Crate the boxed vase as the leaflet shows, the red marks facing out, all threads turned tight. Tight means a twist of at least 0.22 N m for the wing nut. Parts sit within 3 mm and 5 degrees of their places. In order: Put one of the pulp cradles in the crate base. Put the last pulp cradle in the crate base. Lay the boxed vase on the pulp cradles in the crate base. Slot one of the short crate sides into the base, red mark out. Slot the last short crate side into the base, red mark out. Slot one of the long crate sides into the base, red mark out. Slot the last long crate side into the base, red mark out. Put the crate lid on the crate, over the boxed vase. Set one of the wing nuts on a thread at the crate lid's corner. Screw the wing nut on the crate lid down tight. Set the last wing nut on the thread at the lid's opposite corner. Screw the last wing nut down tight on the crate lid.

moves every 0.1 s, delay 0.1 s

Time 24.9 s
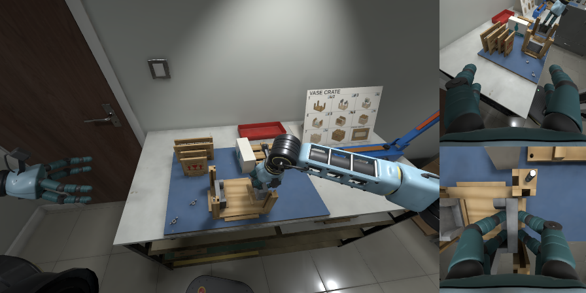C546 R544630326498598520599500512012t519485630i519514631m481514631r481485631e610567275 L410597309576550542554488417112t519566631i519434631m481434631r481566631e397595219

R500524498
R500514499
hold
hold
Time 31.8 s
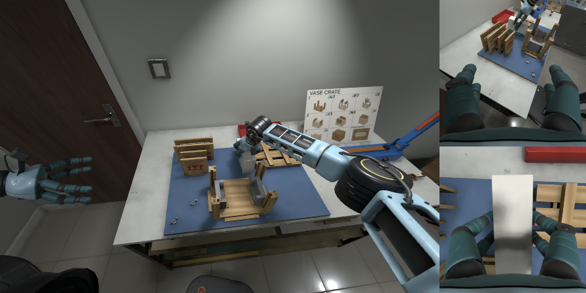C546 R534637372494593537599500517050t518467631i519533631m481533631r481467631e581572289 L410597308576550542554487417112t519566631i519434631m481434631r481566631e397595218

R500448495500498500500
R499438493500495500500
R499433490500493500500
R498433485500488500500
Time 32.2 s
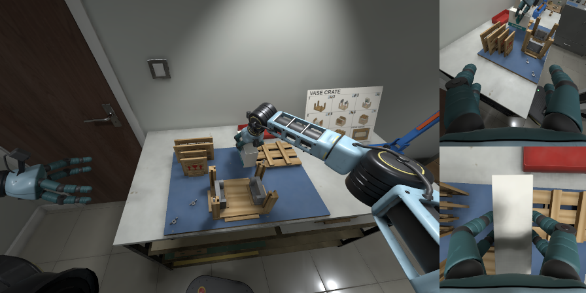C546 R534622371493593537598500519050t518467631i519533631m481533631r481467631e584565290 L410597308576550542554487417112t519566631i519434631m481434631r481566631e397595218

R497433479500483500500
R496440472500476500500
R494448464499469500500
R493462458499463500500
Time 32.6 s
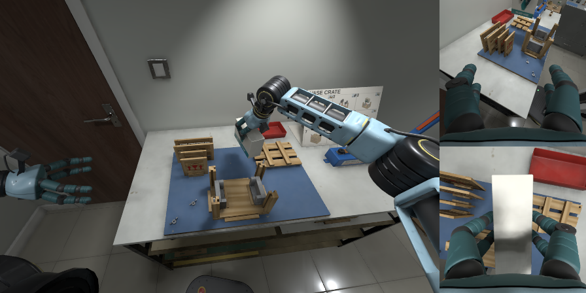C546 R533600365487592536593499536050t518467631i519533631m481533631r481467631e591556288 L410597308576550542554487417112t519566631i519434631m481434631r481566631e397595218

R493477455499460500500
R492490454499459501500
R492500454499459501500
R491507455499459501500
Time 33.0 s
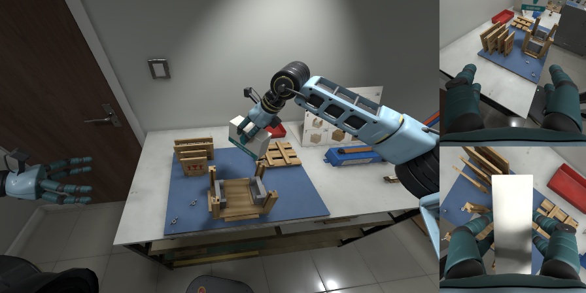C546 R530591351473593526568499573050t518467631i519533631m481533631r481467631e599554285 L410597308576550542554487417112t519566631i519434631m481434631r481566631e397595219

R491512455500460500500
R491519455499460500500
R492526455499460500500
R493534459499464500500
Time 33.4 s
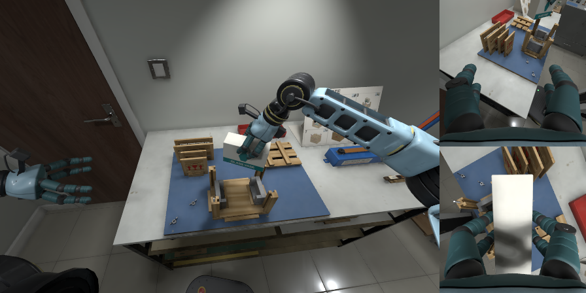C546 R526596334464593509522500598050t518467631i519533631m481533631r481467631e604560281 L410597309576550542554487417112t519566631i519434631m481434631r481566631e397595219

R494540468499472501500
R496540479499481501500
R498535488
R500524494500496500500
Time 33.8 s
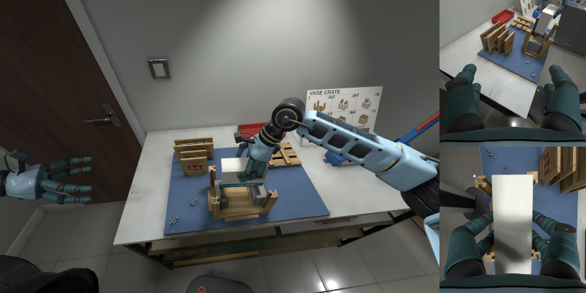C546 R524609324462593496490500600050t518467631i519533631m481533631r481467631e605567279 L410597309576550542554487417112t519566631i519434631m481434631r481566631e397595219

R501513497
hold
R501500499
R501499499
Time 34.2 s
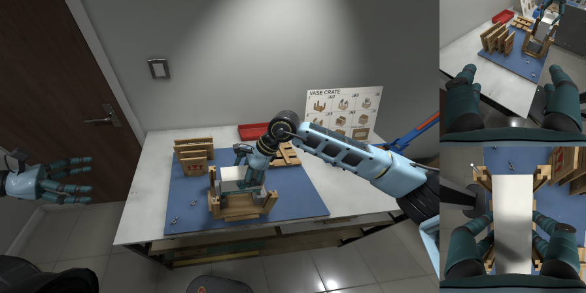C546 R524614323463593495488501599050t518467631i519533631m481533631r481467631e605568279 L410597309576550542554487417112t519566631i519434631m481434631r481566631e397595219

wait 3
R501500498
R501502498
R501505498
R501506499
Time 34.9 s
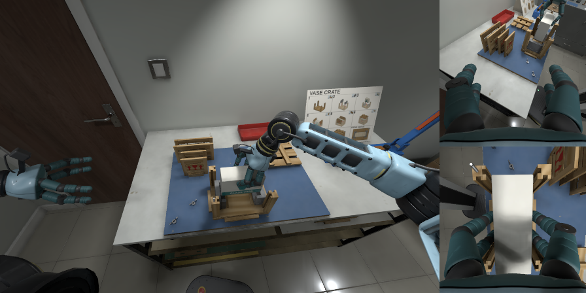C546 R524615323463593495489500599050t518467631i519533631m481533631r481467631e605568279 L410597309576550542554488417112t519566631i519434631m481434631r481566631e397595219

R501506499
R501505498
R501505498
R501506498
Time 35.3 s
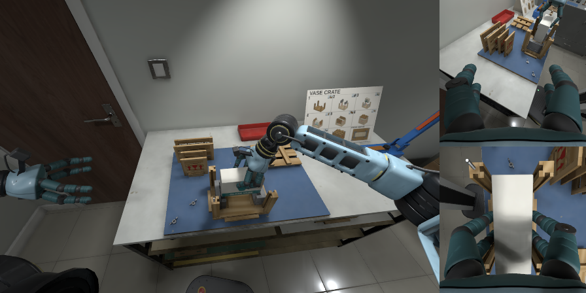C546 R524617323463593495489500599050t518467631i519533631m481533631r481467631e605569279 L410597309576550542554487417112t519566631i519434631m481434631r481566631e397595219

R501506498
R501506499
R501506499
R501504499
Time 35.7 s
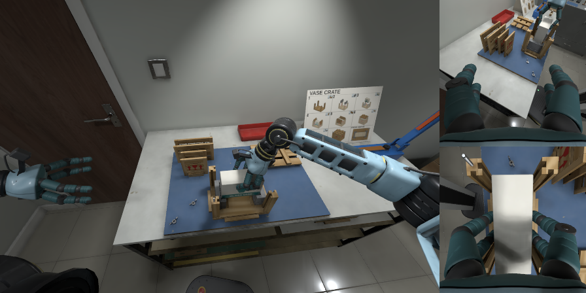C546 R524620323463593495489501599050t518467631i519533631m481533631r481467631e605571278 L410597309576550542554487417112t519566631i519434631m481434631r481566631e397595219

hold
hold
hold
R501508499
R501517499
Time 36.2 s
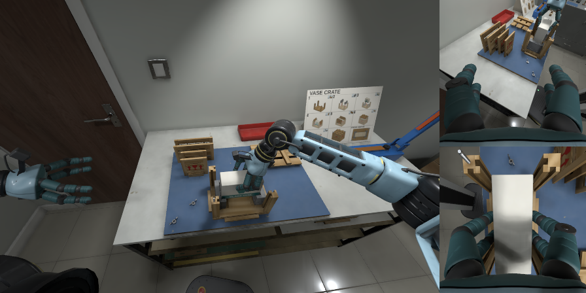C546 R524621323463593495489500599050t518467631i519533631m481533631r481467631e605571278 L410597309576550542554487417112t519566631i519434631m481434631r481566631e397595219

R501522498
R501519498
R501511498
hold
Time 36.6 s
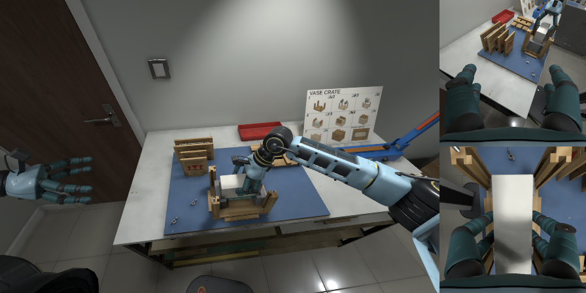C546 R524627323463593495489501599050t518467631i519533631m481533631r481467631e604574278 L410597309576550542554487417112t519566631i519434631m481434631r481566631e397595219

hold
hold
R501500499t500505500i500491499m500492499r500508499
Rt500501500i500501500m500499500r500499500
Rt500498500i500502500m500502500r500498500
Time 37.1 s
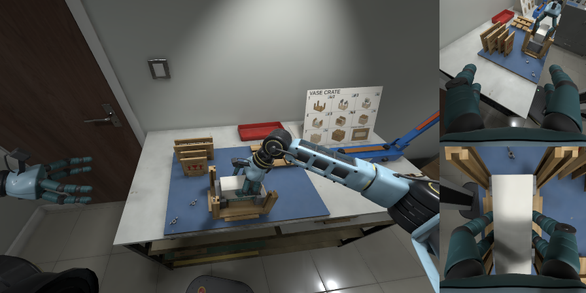C546 R524629323463593495489500599050t518467631i519533631m481533631r481467631e604574278 L410597309576550542554487417112t519566631i519434631m481434631r481566631e397595219

Rt500496500i500504500m500504500r500496500
Rt500492500i500507500m500508500r500493500
Rt500492500i500507500r500493500
Rt500495500i500505500m500505500r500495500
Rt500499500i500502500r500498500
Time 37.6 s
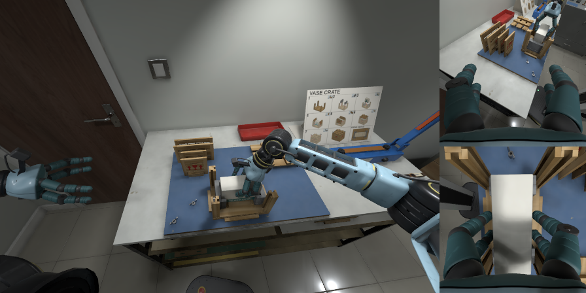C546 R524629323463593495489500599064t518459631i519540631m481540631r481460631e604574278 L410597309576550542554487417112t519566631i519434631m481434631r481566631e397595219

hold
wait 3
R501494499
R501484499
R503471499501501500500e504486502
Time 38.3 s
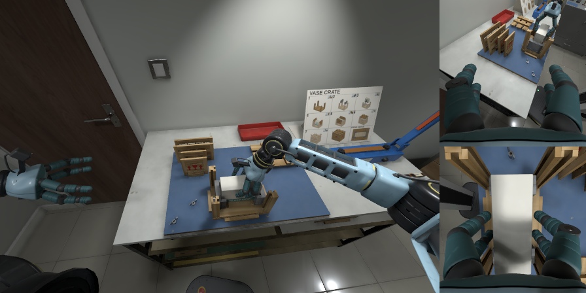C546 R524628323463593495489500599067t518458631i519541631m481542631r481459631e604574278 L410597309576550542554487417112t519566631i519434631m481434631r481566631e397595219

R507459497501503500500e508481500
R519457495502508499500e518478492
R536463492504515498500
R551473489506521496500
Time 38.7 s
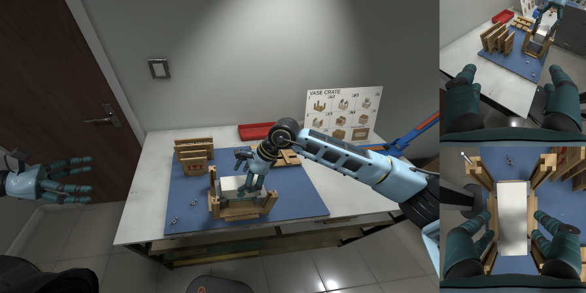C546 R526617323463593498492499600067t518458631i519541631m481542631r481459631e607568277 L410597309576550542554487417112t519566631i519434631m481434631r481566631e397595219

R559481487507524495500
R562486487507526494500
R562488487507526494500
R562490488506527493500
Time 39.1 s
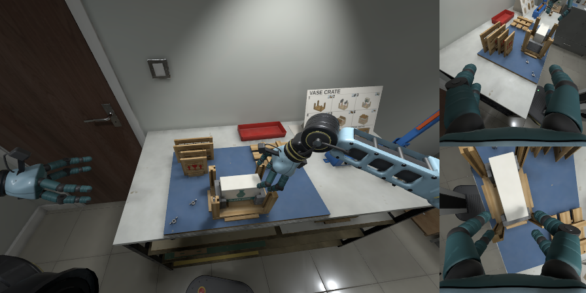C546 R544609320469594515518491598067t518458631i519541631m481542631r481459631e620563264 L409597309576550542554488417112t519566631i519434631m481434631r481566631e396595219

R562491488505527492500
R562491488505527492500
R562491488504527492500
R561491488504527491500
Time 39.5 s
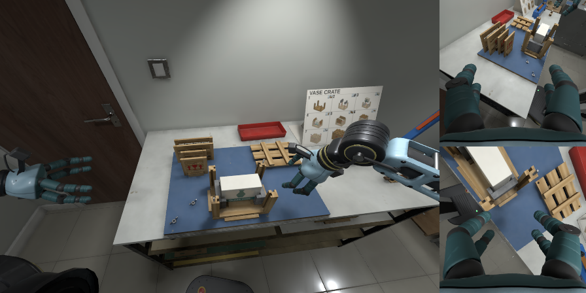C546 R568605317486594531550480584067t518458631i519541631m481542631r481459631e631558244 L409597309576550542554487417112t519566631i519434631m481434631r481566631e397595219

R560491488503526491500
R555492489503524491500
R549493491502521492500
R536495493501516494500
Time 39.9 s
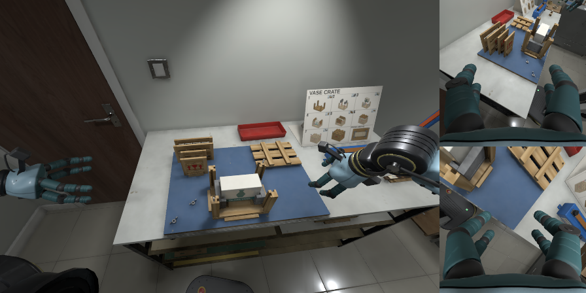C546 R586602314503593536568472568067t518458631i519541631m481542631r481459631e632556235 L409597309576550542554488417112t519566631i519434631m481434631r481566631e396595220

R521497496
hold
hold
hold
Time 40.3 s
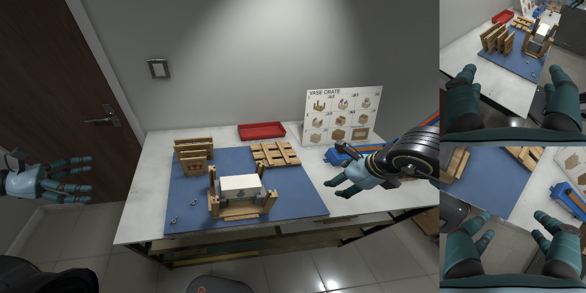C546 R595601313512593535576468557067t518458631i519541631m481542631r481459631e633555231 L409597309576550542554488417112t519566631i519434631m481434631r481566631e396595220

hold
R500498498 L500497499
R500491498e500490500 L500491499e500491500
R500482499e500481500 L500482499e500482500
R500473499e500474500 L500473499e500475500
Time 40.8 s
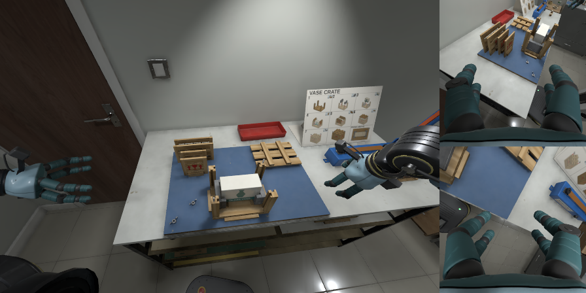C546 R595601312512593535576468557067t518458631i519541631m481542631r481459631e633555231 L409596309576550542554488417112t519566631i519434631m481434631r481566631e396595220

R500468499e500472501 L500468498e499473501
R500469499e500473500 L501469498e499473501
R500472499e500474500 L501472499e500474500
R500476499e500474500 L500476499e501474499
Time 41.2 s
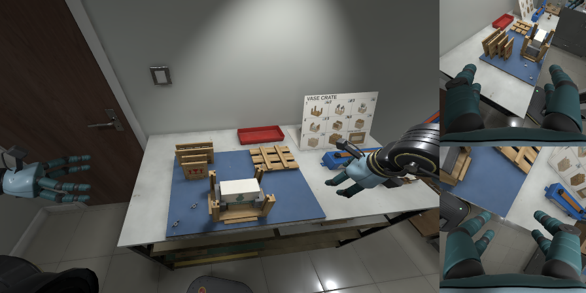C546 R595599313512593535575468557067t518458631i519541631m481542631r481459631e633555231 L409595309575550542554488417112t519566631i519434631m481434631r481566631e396594220

R500482499e500476499 L500482499e502477498
hold
hold
hold
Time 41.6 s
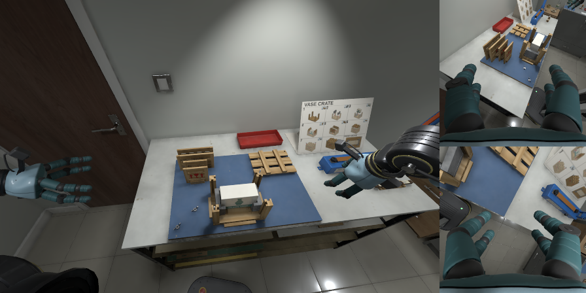C546 R595601313512593535575468557067t518458631i519541631m481542631r481459631e633555231 L410597309576550542554488417112t519566631i519434631m481434631r481566631e396595219

hold
B500500497
B500500485
R501500498 B500500468
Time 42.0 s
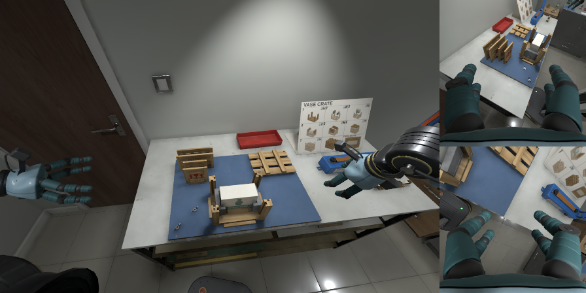C546 R595601313512593535575468557067t518458631i519541631m481542631r481459631e633555232 L410597309576550542554488417112t519566631i519434631m481434631r481566631e397595219

B500500451
B500500441
B500500438
B500500443
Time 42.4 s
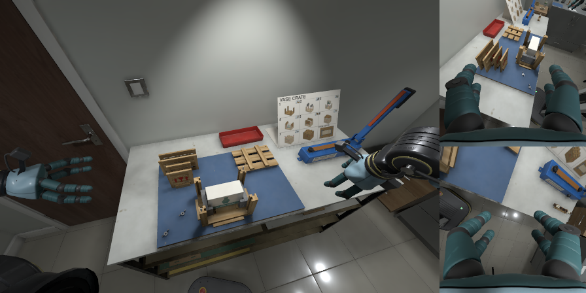C546 R595601312512593535575468557067t518458631i519541631m481542631r481459631e633555234 L410597309576550542554488417112t519566631i519434631m481434631r481566631e396595217

B500500455
B500500472
hold
R499499499
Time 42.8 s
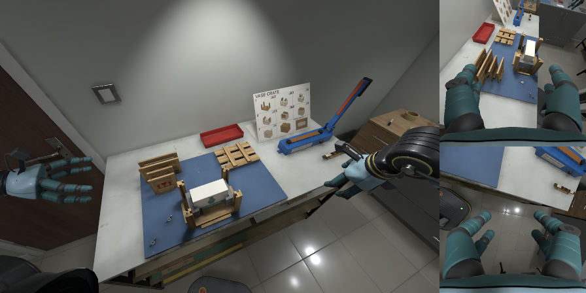C546 R595601312512593535576468557067t518458631i519541631m481542631r481459631e633555231 L409597309575550542554488417112t519566631i519434631m481434631r481566631e396595219

hold
hold
hold
L506508504498501499500t500497500i500504500m500504500r500496500
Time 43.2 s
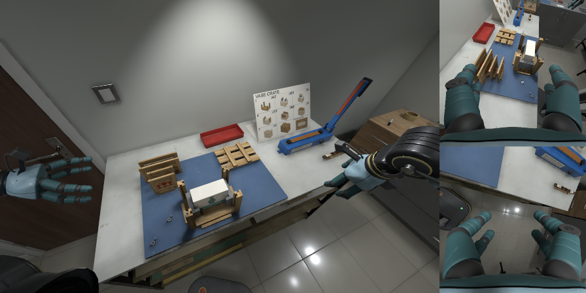C546 R595601312512593535575468557067t518458631i519541631m481542631r481459631e633555231 L410597309576550542554488417112t519566631i519434631m481434631r481566631e397595219

L512517510495502499500t500488500i500512500m500512500r500488500
L522527519491504498500t500488500i500512500m500512500r500488500
L531532525489506499500t500489500i500511500m500511500r500489500
L539532529487508500500t500489500i500511500m500511500r500489500
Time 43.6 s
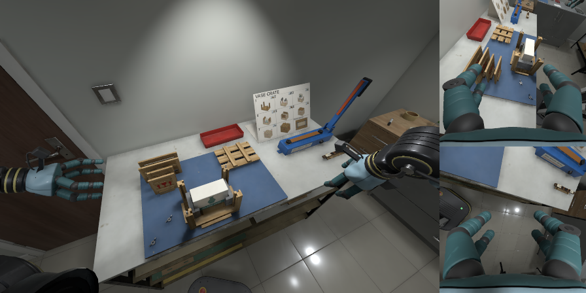C546 R595601313512593535575468557067t518458631i519541631m481542631r481459631e633555231 L414603313578551536551481416095t519555631i519444631m481444631r481556631e395594222

L546529530486510503500t500489500i500511500m500511500r500489500
L551523530485512506500t500489500i500511500m500511500r500489500
L554519528486513510500t500489500i500511500m500511500r500489500
L551514525488513514500t500489500i500511500m500511500r500489500
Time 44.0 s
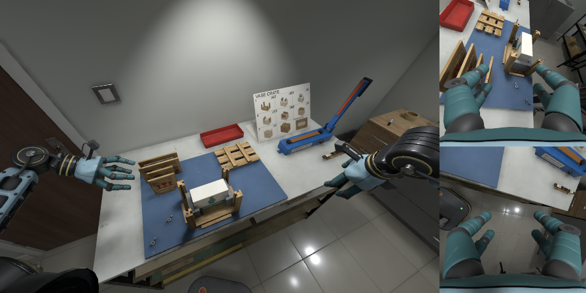C546 R595601312513593535575468557067t518458631i519541631m481542631r481459631e633555231 L433614325579560513540467415068t519541631i519457631m481457631r481543631e387587241

L545511521489512516500t500488500i500511500m500511500r500489500e494470562
L539510519491512519500t500488500i500511500m500511500r500489500e509489561
L535512520492512525500t500488500i500512500m500512500r500488500e525508564
L531514523494513531500t500487500i500512500m500512500r500488500e538517566
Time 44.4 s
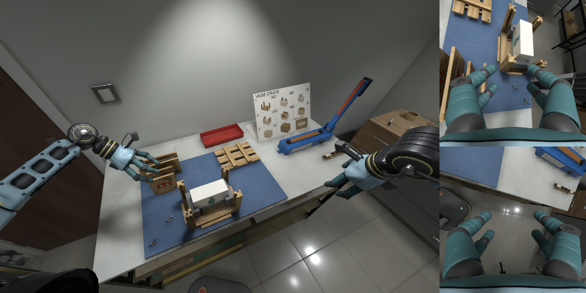C546 R595601312513593535575468557067t518458631i519541631m481542631r481459631e633555230 L445618331568574495534463414045t519528631i519468632m481468632r481532632e386581257

L523517525497512535500t500488500i500513500m500513500r500487500
L512520527500510537500t500494500i500512500m500512500r500488500
L500524527502508538500t500496500i500506500m500506500r500494500
L490527526504506537500t500498499i500502499m500502499r500498499
